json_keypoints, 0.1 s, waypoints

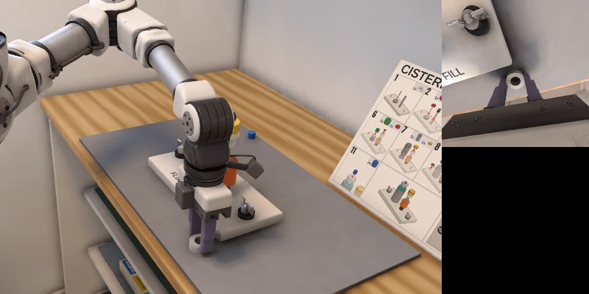R 550 -171 30, -1 0 -100, -9 -100 0, 35. Base. Camera 161 -782 595, 50 73 -47, 84 -53 7
{"arm": {"points": [550.7, -170.3, 150.3, 552.7, -143.3, 30.2, 547.5, -198.3, 30.5]}, "base": [0.0, 0.0, 0.000]}

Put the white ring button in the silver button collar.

{"arm": {"points": [550.1, -171.1, 153.3, 552.8, -144.6, 33.4, 547.4, -196.9, 33.3]}, "base": [0.2, 0.1, 0.000]}
